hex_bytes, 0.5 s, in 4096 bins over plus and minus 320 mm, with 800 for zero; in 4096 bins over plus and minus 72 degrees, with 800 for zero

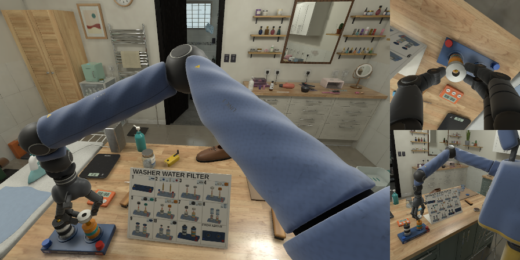R -417 613 412, 0 100 0, -94 -1 -34, 38, tips 0 -31 176, 15 29 178, -15 30 178. Base. Camera 781, 0 51 86, 100 0 0

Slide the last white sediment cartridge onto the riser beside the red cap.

8008038EB800800800D9A800800800800800800800800800800800800
